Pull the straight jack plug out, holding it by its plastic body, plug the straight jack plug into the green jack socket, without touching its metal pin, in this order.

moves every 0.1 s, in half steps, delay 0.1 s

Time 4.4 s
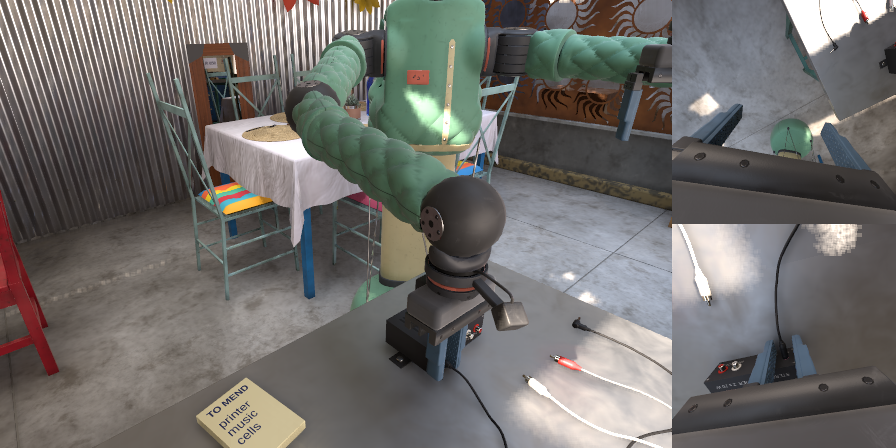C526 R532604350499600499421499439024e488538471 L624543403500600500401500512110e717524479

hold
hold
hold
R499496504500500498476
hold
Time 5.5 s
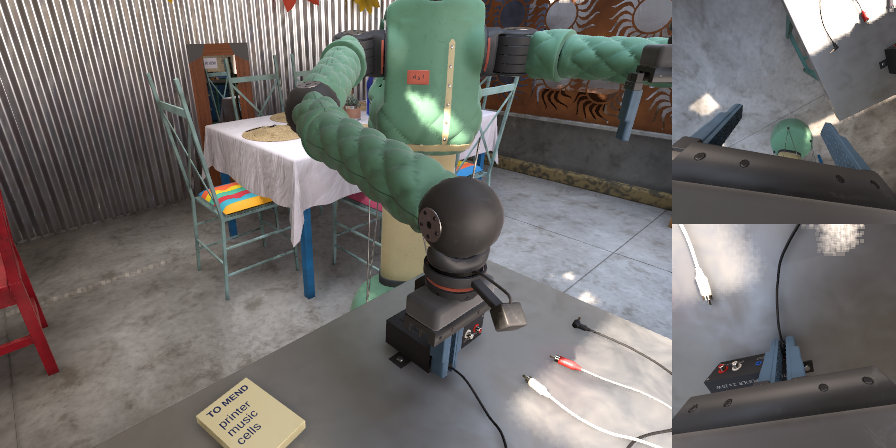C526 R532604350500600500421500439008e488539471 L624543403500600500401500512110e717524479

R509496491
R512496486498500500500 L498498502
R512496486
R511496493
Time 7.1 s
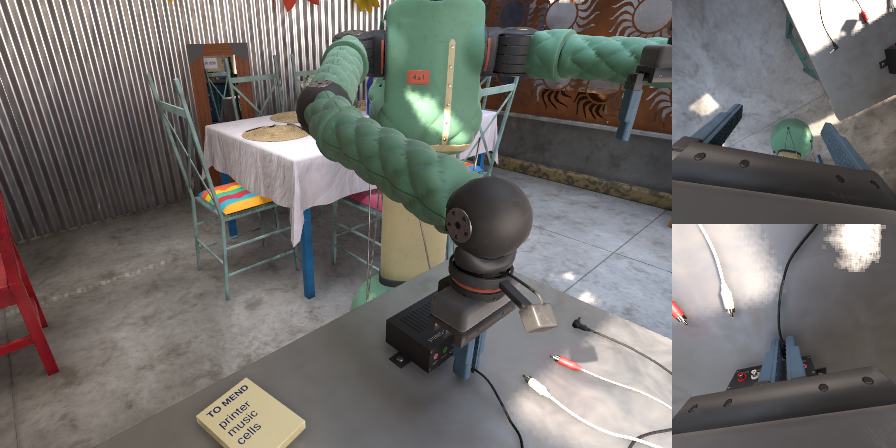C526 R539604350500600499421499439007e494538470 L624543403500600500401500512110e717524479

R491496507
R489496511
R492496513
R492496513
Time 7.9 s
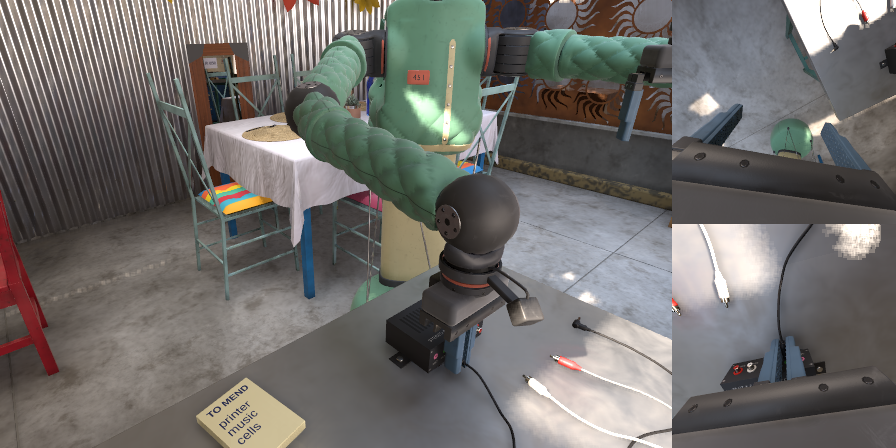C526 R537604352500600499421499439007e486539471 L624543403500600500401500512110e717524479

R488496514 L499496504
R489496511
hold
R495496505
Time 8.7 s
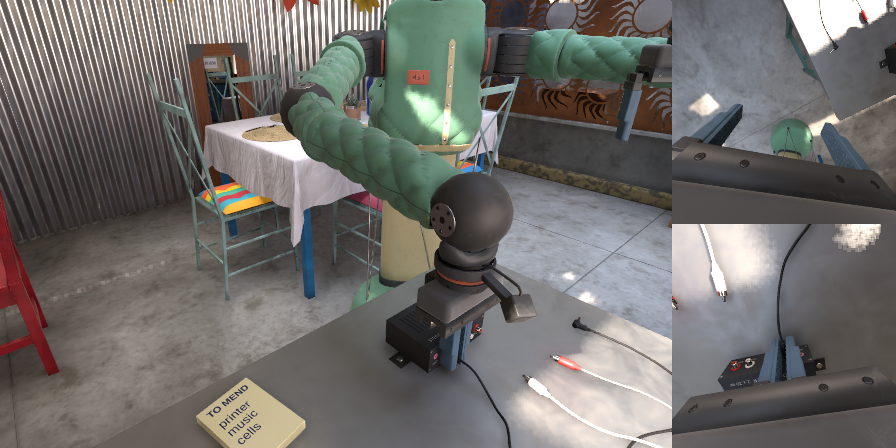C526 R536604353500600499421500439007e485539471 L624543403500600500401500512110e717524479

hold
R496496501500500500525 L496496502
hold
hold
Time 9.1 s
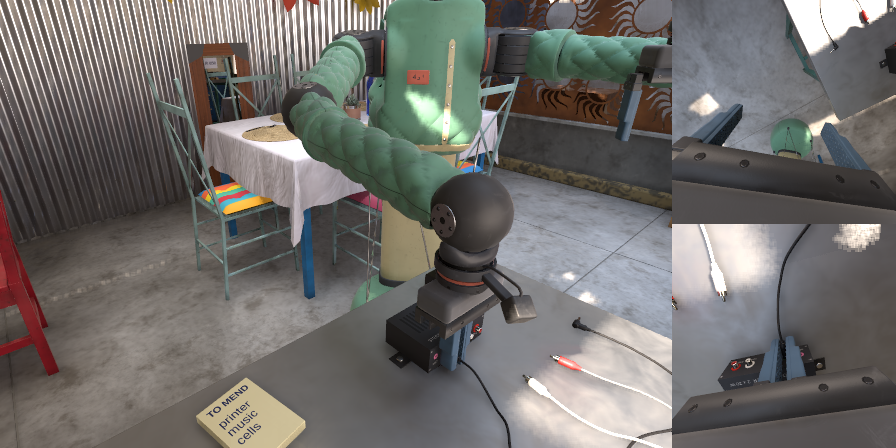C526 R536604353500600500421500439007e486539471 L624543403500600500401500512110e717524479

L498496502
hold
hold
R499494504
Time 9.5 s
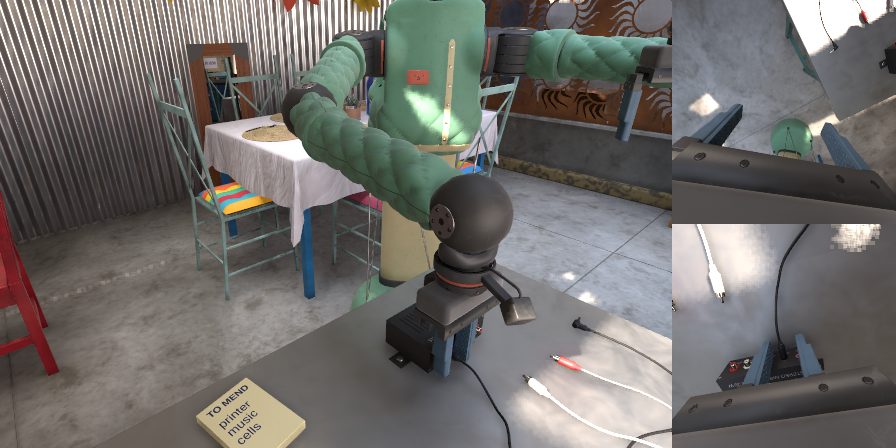C526 R536604353500600500421500439032e486539471 L624543403500600500401500512110e717524479

R499484504
R500468502 L498496502
R504440498
R507418493
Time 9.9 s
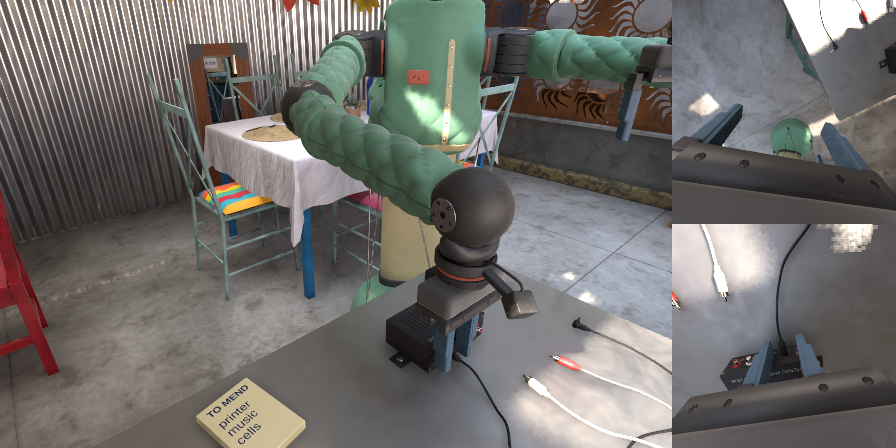C526 R536600353500600500421500439032e486536471 L624543403500600500401500512110e718524479

R513410488
R516412484
R516428486
R511442489
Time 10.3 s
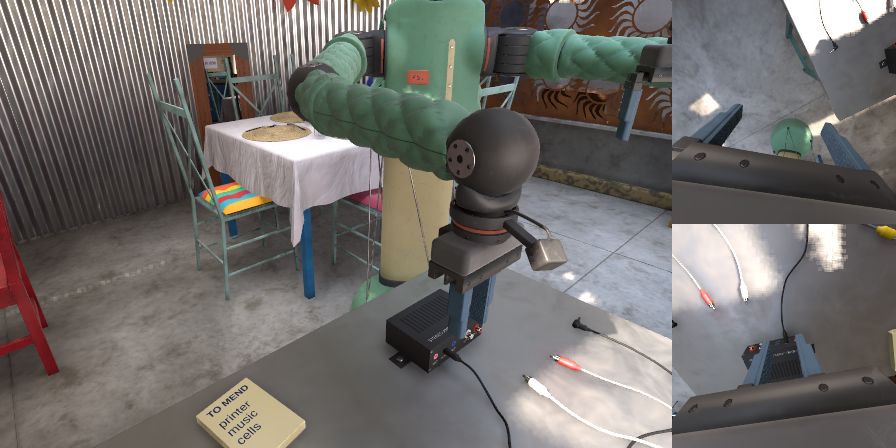C526 R539582349500600500421500439032e493526469 L624543403500600500401500512110e717524479

R505468495
R500482500
R501494504
hold
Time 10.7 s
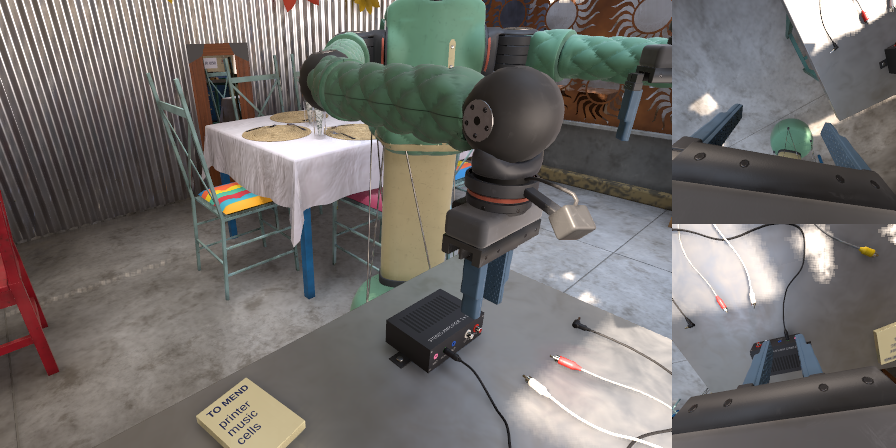C526 R540576347500600500421500439032e496524468 L624543403500600500401500512110e717524479

hold
hold
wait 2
R495494507
hold
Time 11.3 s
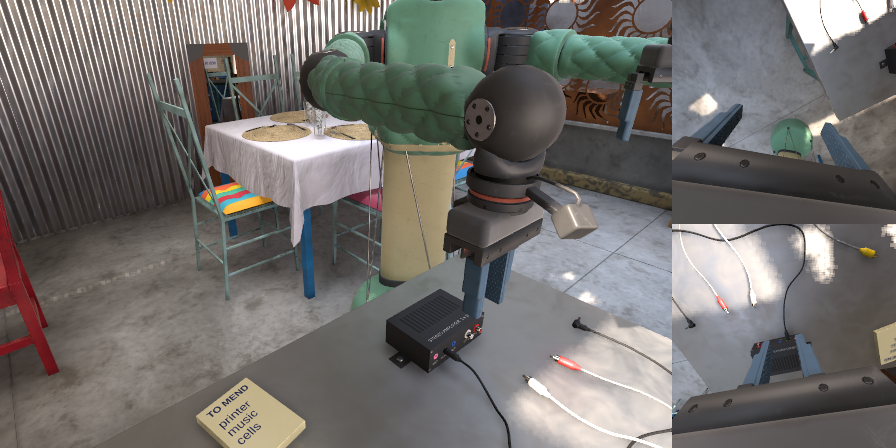C526 R541576347500600500421500439032e496524468 L624543403500600500401500512110e717524479

R497494506
hold
hold
hold
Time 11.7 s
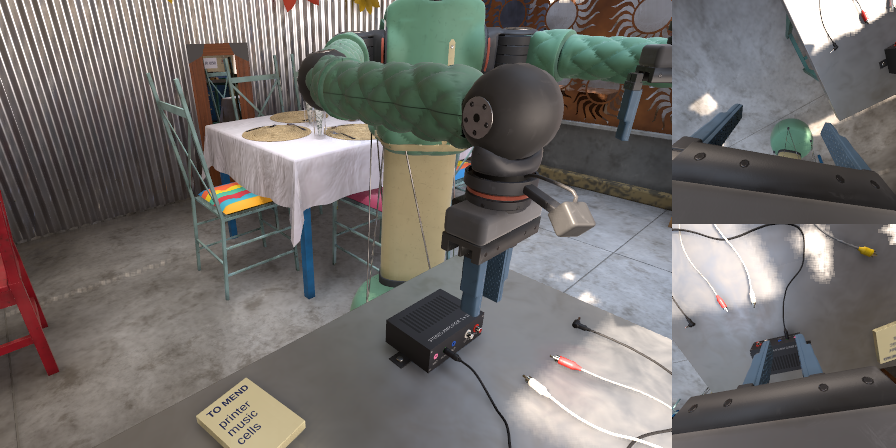C526 R540576347500600500421500439032e495523468 L624543403500600500401500512110e717524479

hold
hold
hold
hold
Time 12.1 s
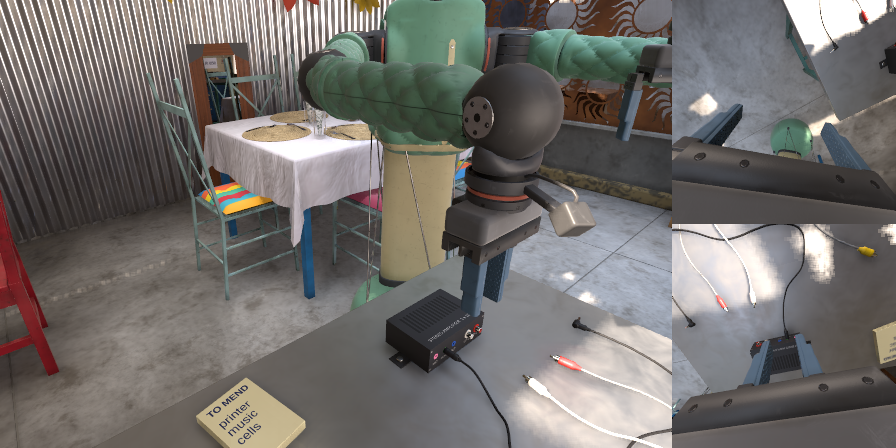C526 R540576347500600500421500439032e495523468 L624543403500600500401500512110e717524479

hold
hold
hold
hold
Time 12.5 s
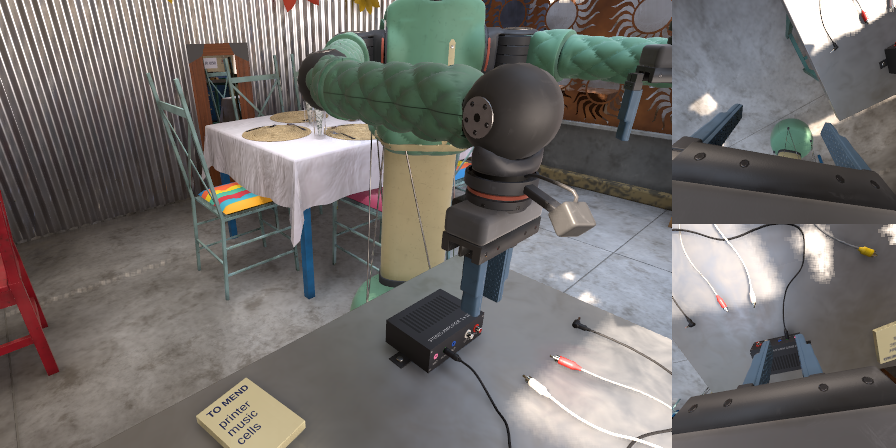C526 R540576347500600500421500439032e495523468 L624543403500600500401500512110e717524479

done
